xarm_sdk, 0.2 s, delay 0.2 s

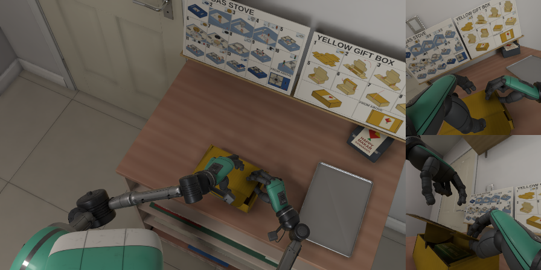R 582 -115 89, 22 88 -41, 59 22 78, 3, tips 10 39 123, 23 55 124, 6 59 124, -10 43 56, -22 42 51. L 529 -74 173, 21 -28 -94, -98 -1 -22, 64, tips 15 -7 124, 23 -87 126, 6 -86 125, -10 -40 66, -22 -39 59. Base. Camera -11 -256 1437, 44 23 -87, 44 -90 -2
right.set_servo_cartesian([582.2, -114.9, 88.5, 118.0, -28.2, 151.8])
right.set_gripper_position(25)
right.move_thumb(9.7, 39.1, 122.8)
right.move_index(23.0, 55.2, 124.4)
right.move_middle(6.5, 58.6, 124.3)
right.move_ring(-9.8, 43.5, 55.6)
right.move_little(-21.8, 41.7, 50.9)
left.set_servo_cartesian([528.9, -73.6, 173.0, -167.0, -16.0, -92.8])
left.set_gripper_position(567)
left.move_thumb(14.8, -7.4, 124.4)
left.move_index(23.4, -86.6, 125.5)
left.move_middle(6.3, -86.4, 125.0)
left.move_ring(-9.8, -40.3, 65.8)
left.move_little(-21.7, -39.2, 59.3)
base.move(0.0, 0.0, 0.0)

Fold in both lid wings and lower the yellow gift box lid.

right.set_servo_cartesian([581.8, -113.9, 86.2, 118.5, -28.5, 151.7])
right.set_gripper_position(0)
right.move_thumb(11.7, 52.1, 117.8)
right.move_index(23.0, 52.2, 123.4)
right.move_middle(5.7, 48.4, 120.0)
right.move_ring(-9.9, 43.7, 55.4)
right.move_little(-21.2, 41.0, 51.6)
left.set_servo_cartesian([527.2, -71.9, 166.8, -167.1, -15.9, -92.6])
left.set_gripper_position(563)
left.move_thumb(15.1, -7.9, 124.0)
left.move_index(23.3, -86.4, 125.0)
left.move_middle(6.3, -86.2, 125.1)
left.move_ring(-9.8, -40.4, 65.4)
left.move_little(-21.4, -39.2, 59.0)
base.move(0.0, -0.2, 0.0)
